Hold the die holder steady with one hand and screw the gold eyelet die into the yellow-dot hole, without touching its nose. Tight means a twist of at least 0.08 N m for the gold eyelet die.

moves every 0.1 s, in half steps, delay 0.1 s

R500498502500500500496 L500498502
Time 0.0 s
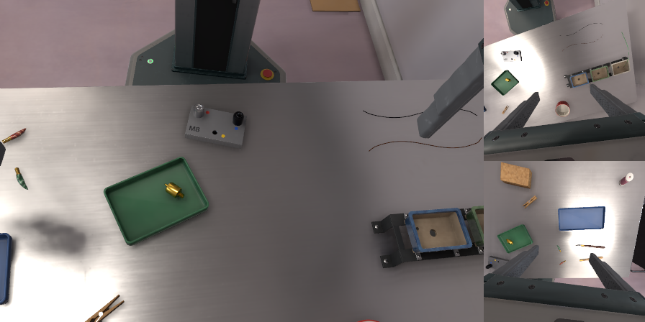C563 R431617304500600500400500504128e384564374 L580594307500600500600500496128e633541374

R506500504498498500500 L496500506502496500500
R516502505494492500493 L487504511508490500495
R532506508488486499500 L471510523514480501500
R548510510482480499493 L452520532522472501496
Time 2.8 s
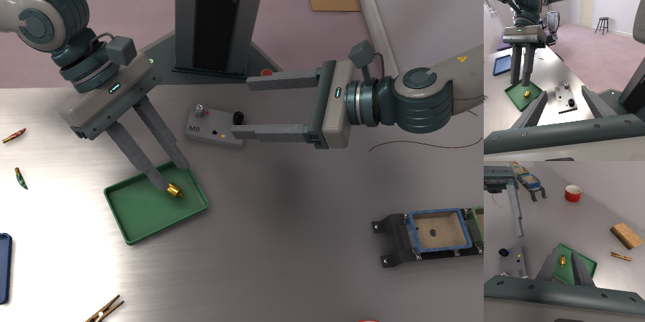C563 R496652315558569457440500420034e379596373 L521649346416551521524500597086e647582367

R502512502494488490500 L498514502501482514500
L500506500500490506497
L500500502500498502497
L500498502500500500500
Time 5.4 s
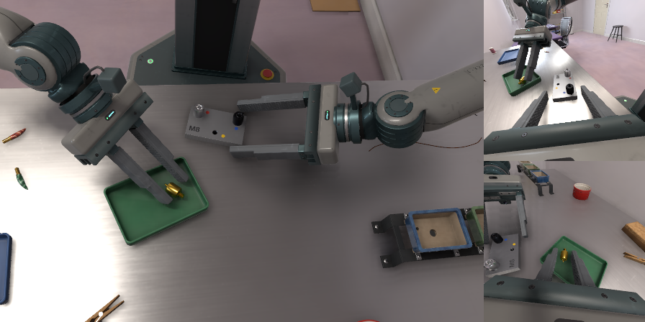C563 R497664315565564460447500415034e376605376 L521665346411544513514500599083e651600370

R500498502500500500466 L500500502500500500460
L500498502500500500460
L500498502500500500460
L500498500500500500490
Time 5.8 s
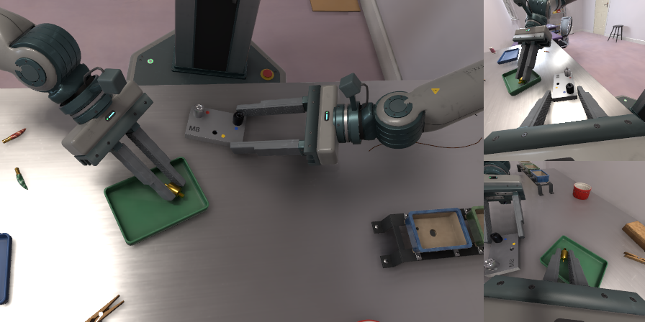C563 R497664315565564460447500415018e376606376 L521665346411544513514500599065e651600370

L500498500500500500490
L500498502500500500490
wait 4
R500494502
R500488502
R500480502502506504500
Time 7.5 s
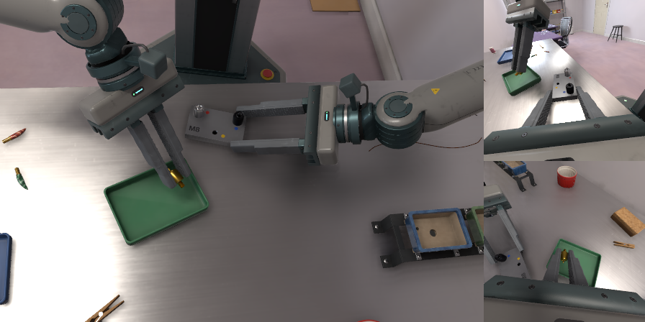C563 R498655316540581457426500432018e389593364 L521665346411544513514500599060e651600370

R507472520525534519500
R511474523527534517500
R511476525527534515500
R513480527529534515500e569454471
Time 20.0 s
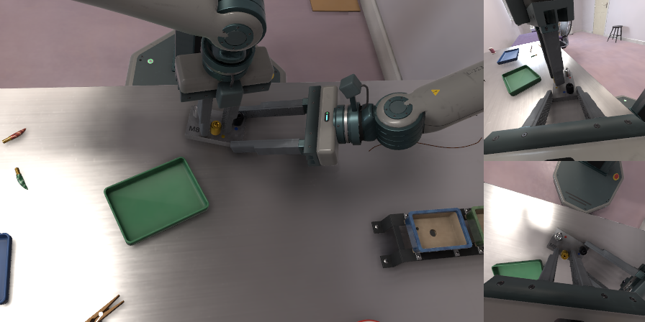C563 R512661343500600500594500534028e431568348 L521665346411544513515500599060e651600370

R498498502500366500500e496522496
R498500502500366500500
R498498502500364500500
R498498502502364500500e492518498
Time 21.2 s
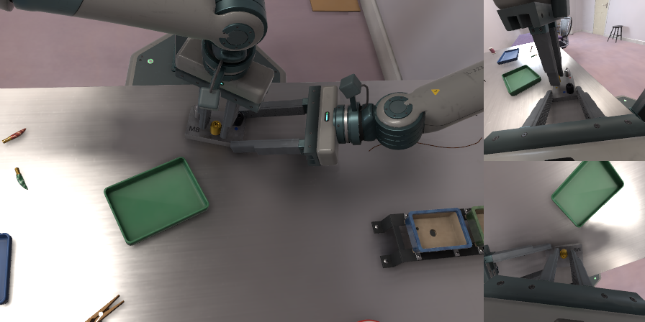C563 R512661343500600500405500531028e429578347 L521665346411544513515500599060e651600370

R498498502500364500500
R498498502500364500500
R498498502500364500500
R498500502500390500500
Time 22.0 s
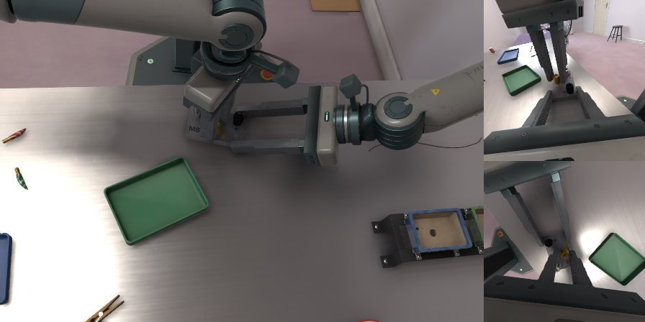C563 R512661343500600500447500415028e428582346 L521665346411544513515500599060e651600370

R500498502500500500500
hold
hold
R500498502500524500500
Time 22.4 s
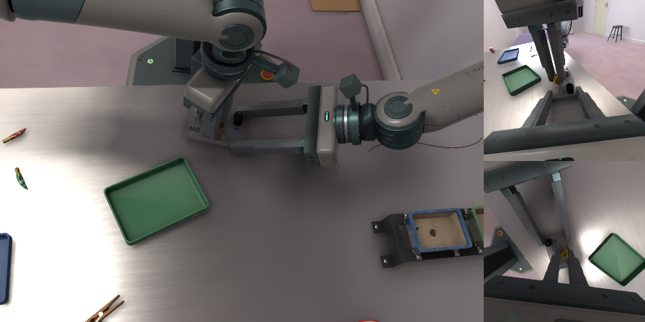C563 R512661343500600500447500415018e428581346 L521665346411544513515500599060e651600370

R500498502500570500500
R500498502500610500500
R498498502498630500500e502486502
R498498502498634500500
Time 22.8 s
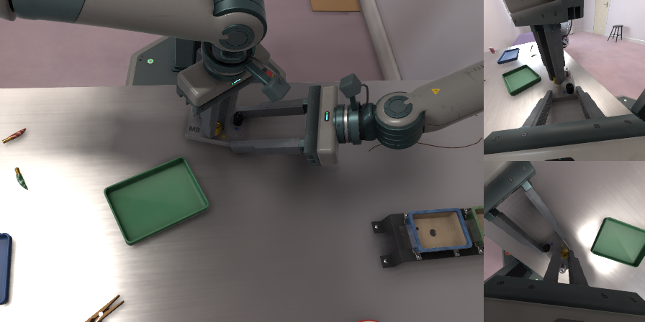C563 R512661343500600500416500445018e428581346 L521665346411544513514500599060e651600370

R498498502500636500500
R496498502500638500500
R496498500500638500500e504482502
R496498502500638502500
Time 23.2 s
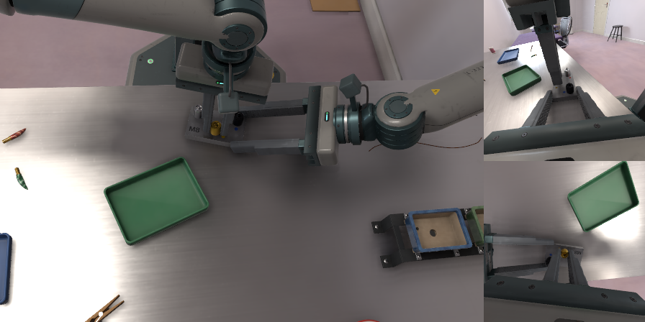C563 R512661343500600500403500525018e428579346 L521665346411544513514500599060e651600370

R496498502500636502500
R496498502500636502500
R494498502500636500500
R494498504500638502500e504484502
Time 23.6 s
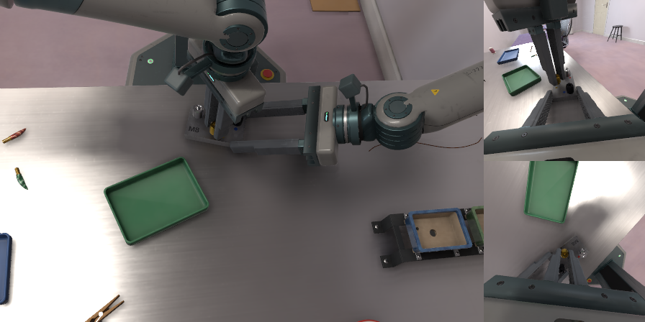C563 R512661343500600500444500583018e429576347 L521665346411544513515500599060e651600370

R494498504500638502500
R494498504500638502500
R494498504500636502500
R494498504500636502500e506480502
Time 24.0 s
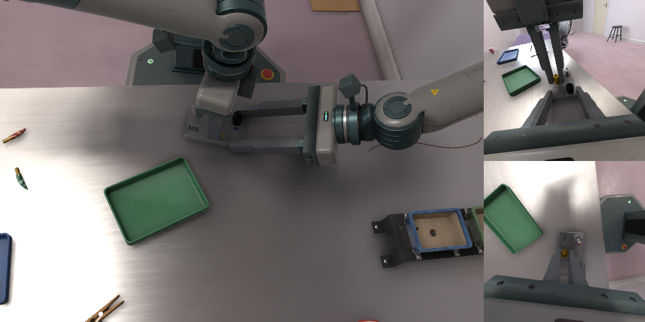C563 R512661343500600500534500594018e430573347 L521665346411544514515500599060e651600370

R494498504500636502500
R496498506500638500500
R496498506500638500500e508478504
R496498506500636500500
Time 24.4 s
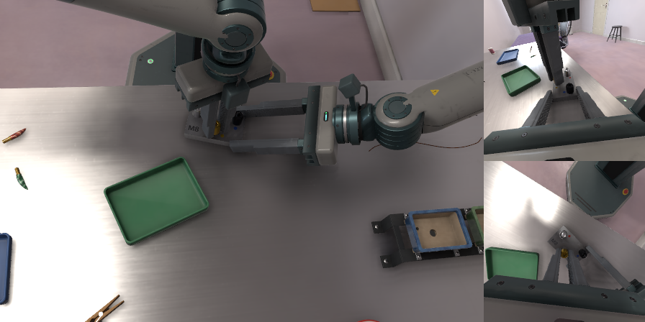C563 R512661342500600499593500538018e430569348 L521665346411543514515500599060e651600370

R498498506500636500500
R498498506500636500500e512478505
R498498506500636500500
R498498506500636500500
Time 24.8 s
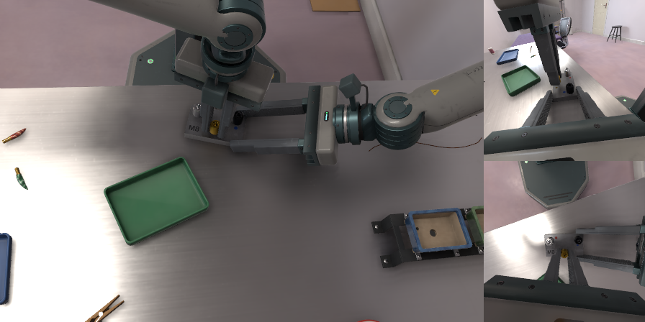C563 R512661343500600499590500457018e432565349 L521665346411543514515500599060e651601370

R500498506500636500500e514474507
R500498504500612500500
R500498504500568500500
hold
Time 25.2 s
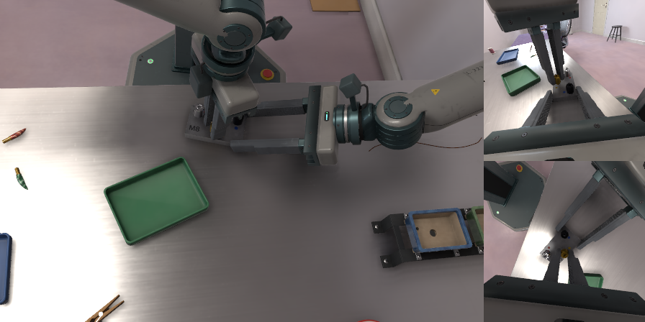C563 R512662343500600500536500407018e434560350 L521665346411544514515500599060e651601370

L498498500
hold
hold
R500498504500500500510
hold
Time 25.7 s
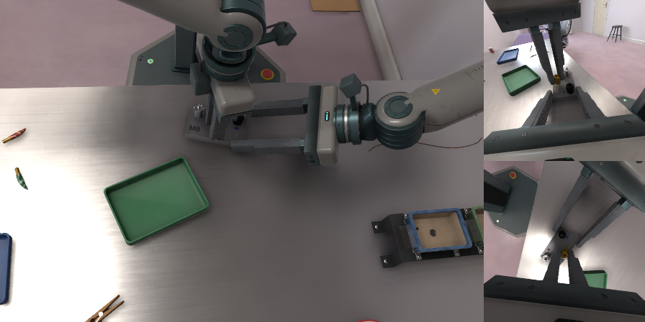C563 R512662343500600500530500405018e434560350 L521665346411544513515500599060e651600370

hold
hold
R496500502500474500500
R498500502500430500500
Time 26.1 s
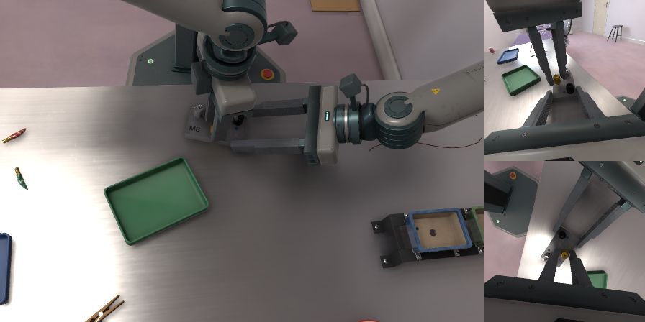C563 R512661343499600500530500405028e435560350 L521665346411544513515500599060e651600370

R498500502500390500500
R498498502502370500500e488528491
R498498500502364500500
R498498500500364500500
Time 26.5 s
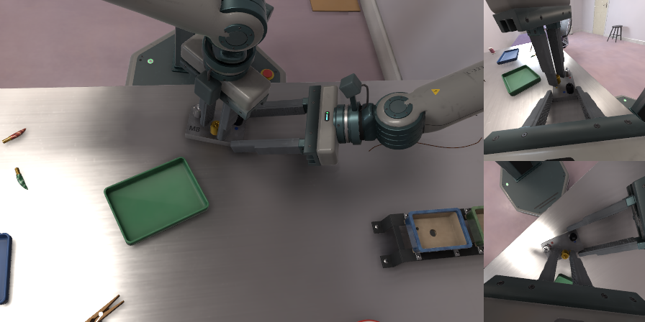C563 R512662343499600500581501442028e433563349 L521665346411544513515500599060e651600370

R498498502500364498500
R498498502500364498500e490524496
R498498502500362500500
R500500502500362500500
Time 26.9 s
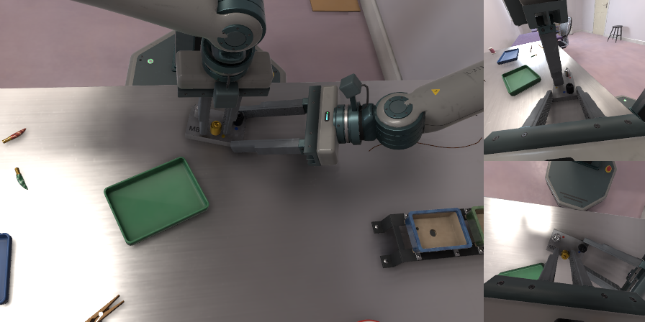C563 R512661343500600500599500510028e431568348 L521665346411544513515500599060e651600370

R500500502500362500500
R498498502500364500500e496524496
R498498502500364500500
R498498502500364500500
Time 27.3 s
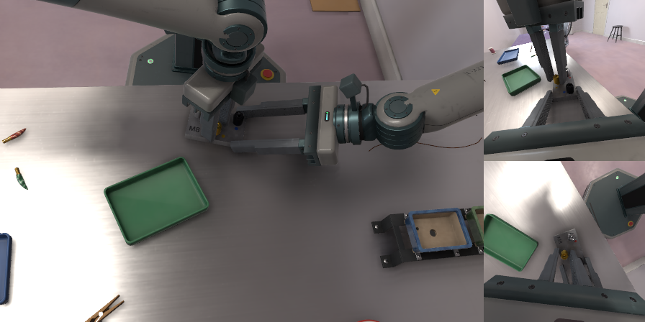C563 R512662343499600500550501587028e430572347 L521665346411544513515500599060e651600370

R498498502502364500500e492516498
R498498502502364500500
R498498502502362500500
R500500502500362500500
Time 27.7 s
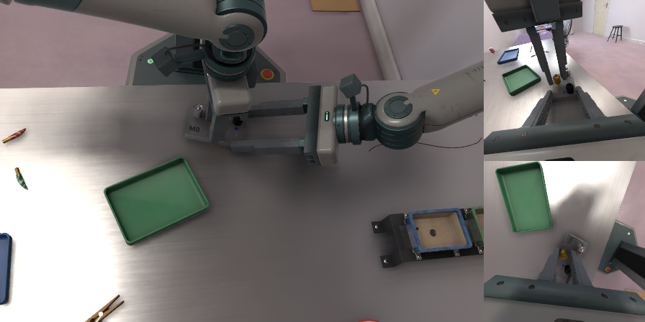C563 R512661343500600500470500595028e429574347 L521665346411544513515500599060e651600370

R498500502500364500500e494516498
R500498502500364500500
R498498502500364500500
R498498502500362500500
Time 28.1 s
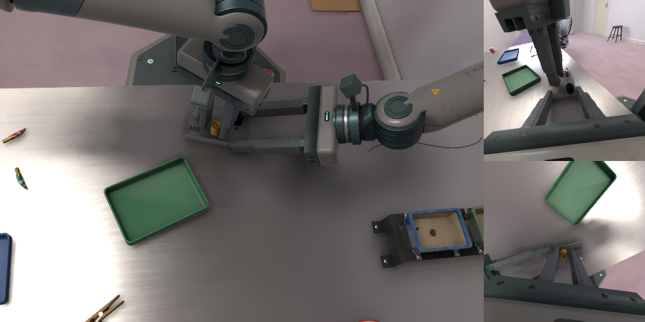C563 R512661343500600500409500541028e429577347 L521665346411544513515500599060e651600370

R498498502500362500500e496516498
R498498502500362500500
R498498502500364500500
R498500502500364500500e502514498
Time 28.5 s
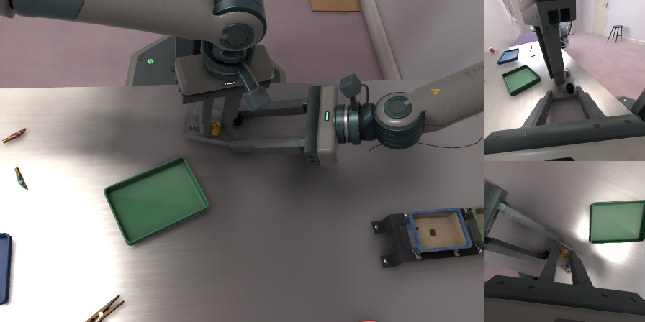C563 R512661343500600500408500460028e428580346 L521665346411544513515500599060e651600370

R498500502500388500500
R500498502500432500500
hold
hold
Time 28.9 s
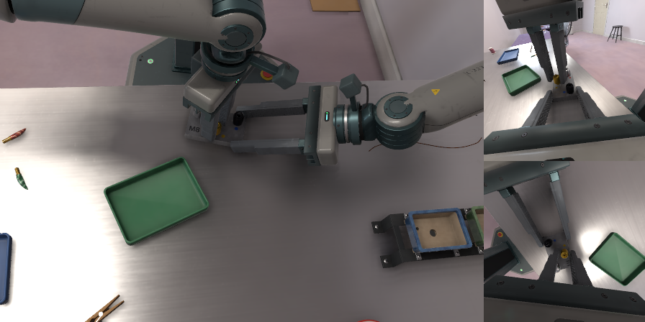C563 R512662343500600500446500416028e428582346 L521665346411544513515500599060e651600370

R498498502500500500472
hold
hold
hold
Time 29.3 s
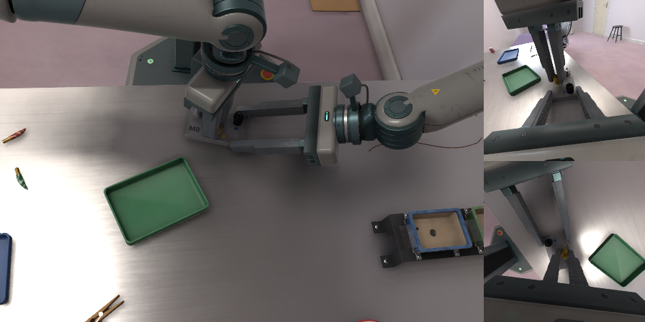C563 R512662343500600500448500415018e428582346 L521665346411544513515500599060e651600370

R498498502500526500500
R498498502500570500500
R498498502500610500500e506492500
R498498502500630500500
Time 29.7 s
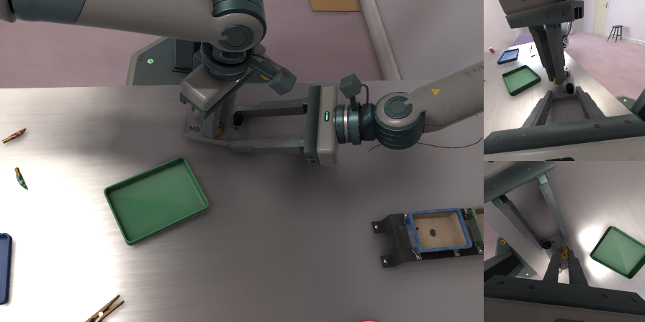C563 R512662343500600500429500430018e428582346 L521665346411544513515500599060e651600370

R498498502498634500500
R498498502500636500500e504486502
R498498502500636500500
R496498502500638500500
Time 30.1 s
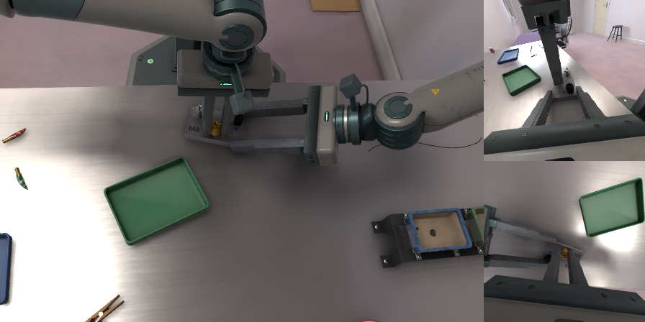C563 R512662343500600500400500493018e428580346 L521665346411544513515500599060e651600370

R496498502500638502500
R496498502500638502500e506488500
R496498502500636502500
R496498502500636502500e504482502
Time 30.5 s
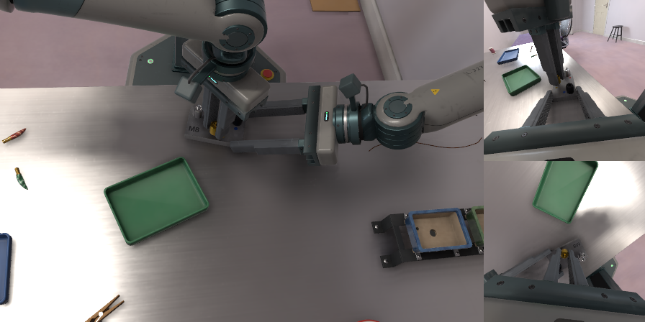C563 R512662343500600500436500577018e429577347 L521665346411544513514500599060e651600370

R494498502500636502500
R494498502500638502500
R494498504500638502500e504482502
R494498504500638502500
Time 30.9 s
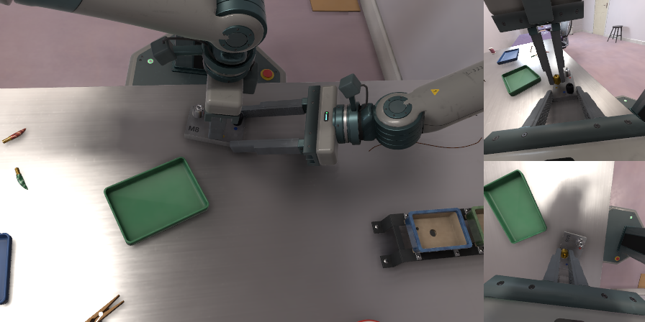C563 R512662343500600500503500600018e429574347 L521665346411543513515500599060e651601370

R494498504500636502500
R496498504500636500500e508478504
R496498504500636500500
R496498506500636502500
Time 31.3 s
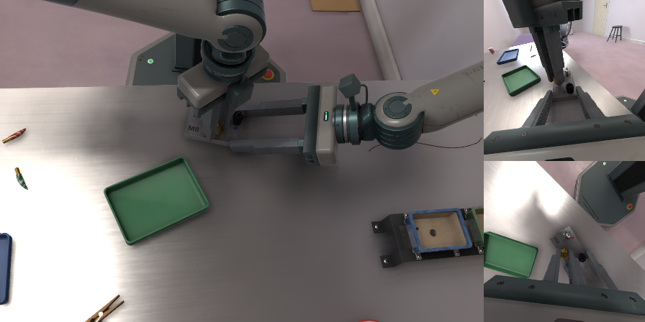C563 R512662343500600500582500557018e430571348 L521665346411543513515500599060e651600370

R496498506500636500500
R498498506500638500500
R498498506500638500500e510476504
R498498506500636500500
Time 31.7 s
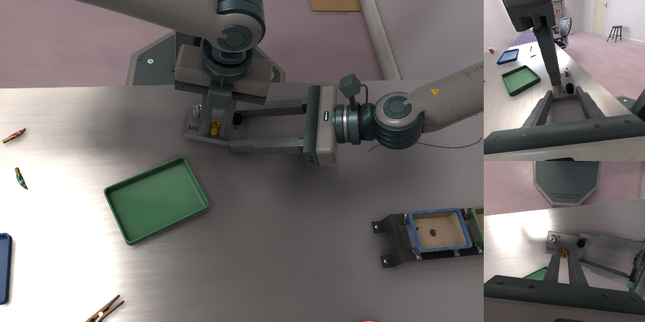C563 R512662343500600500597500477018e431567348 L521665346411543513515500599060e651601370

R498498504500636500500
R498498504500636500500
R500498504500612500500e512478505
R500498504500568500500
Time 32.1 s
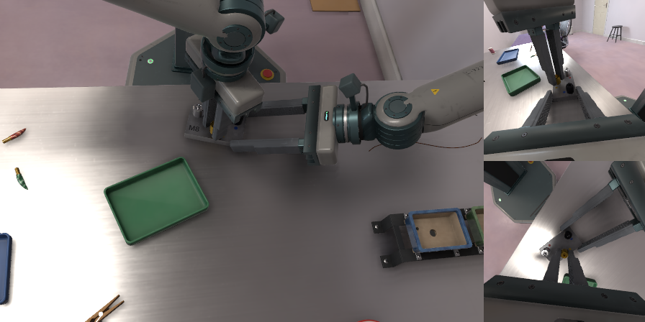C563 R512662343500600500549500413018e433563349 L521665346411544513515500599060e651600370

hold
hold
hold
hold
R498498504500500500510
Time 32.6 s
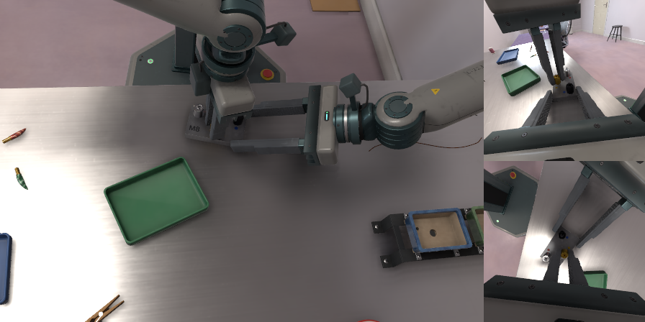C563 R512662343500600500530500405018e434560350 L521665346411544513515500599060e651600370

R498498502500500500509
R498498502
hold
R498500502500474500500
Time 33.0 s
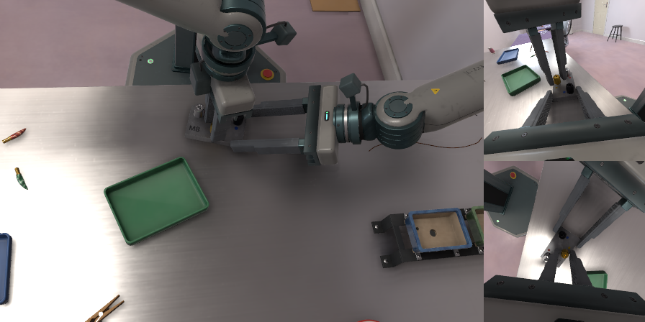C563 R512662343500600500530500405027e434560350 L521665346411544513515500599060e651600370

R500500502500430500500
R500498502500390500500
R498498502500370500500
R498498502500364500500e490528494
